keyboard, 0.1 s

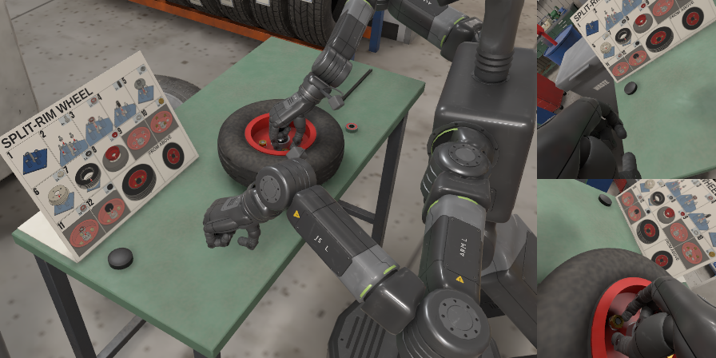R 42 858 1091, 0 100 0, -98 0 -22, 7, tips 17 32 124, 15 65 125, 6 44 74, -10 40 66, -21 39 60. L -66 771 697, 0 100 0, 92 0 -39, 9, tips 18 -30 106, 18 -65 108, 6 -43 74, -10 -40 66, -22 -39 59. Base. Camera 940, 0 66 75, 100 0 0

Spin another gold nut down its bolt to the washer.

R> a5 s4 x1
